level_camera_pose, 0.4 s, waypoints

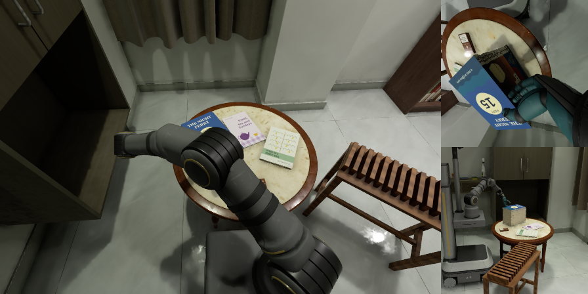R -108 570 452, 75 7 65, -5 100 -4, 22, tips 13 22 104, 20 57 105, 5 56 105. Base. Camera 1230, 0 80 60, 100 0 0
R473642363575507565495600496022t500500500i500500500m500500500 B500500500

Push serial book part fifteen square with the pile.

R474642364575507565495600496022t500498500
